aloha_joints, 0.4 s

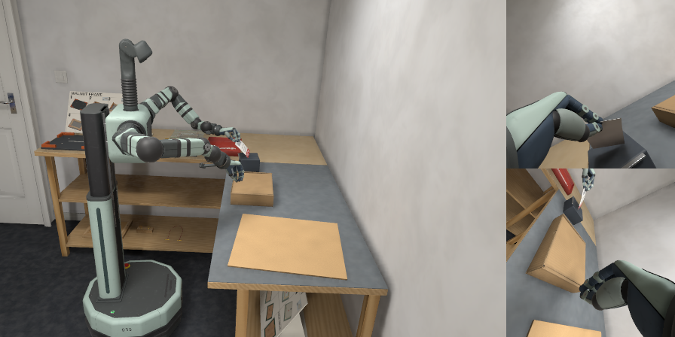R joints 121 69 56 116 30 3 -99, 524 -232 159, 34 -2 -94, 60 78 20, 0, tips 12 36 103, 19 42 105, 3 41 105, -11 42 102. L joints 126 65 13 108 -38 10 -65, 572 286 168, 57 -49 -66, -76 0 -65, 0, tips 12 -34 104, 20 -39 105, 5 -46 105, -9 -36 46. Torso joints 741. Base. Camera 367 -1722 831, 14 91 -38, 99 -13 5
[2.193, 1.136, 0.224, 1.878, -0.659, 0.170, -1.133, 0.00, 0.012, -0.034, 0.104, 0.020, -0.039, 0.105, 0.005, -0.046, 0.105, -0.009, -0.036, 0.046, 2.116, 1.196, 0.969, 2.032, 0.528, 0.048, -1.727, 0.00, 0.012, 0.036, 0.103, 0.019, 0.042, 0.105, 0.003, 0.041, 0.105, -0.011, 0.042, 0.102, 0.741, 0.000, 0.000, 0.000]

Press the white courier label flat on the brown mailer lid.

[2.232, 1.005, 0.298, 1.979, -0.554, 0.343, -1.039, 0.00, 0.014, -0.045, 0.100, 0.018, -0.036, 0.103, 0.005, -0.042, 0.103, -0.009, -0.036, 0.047, 2.044, 1.084, 0.975, 1.938, 0.436, 0.053, -1.687, 0.00, 0.012, 0.038, 0.103, 0.018, 0.041, 0.104, 0.003, 0.041, 0.105, -0.011, 0.042, 0.102, 0.741, 0.000, 0.000, 0.000]
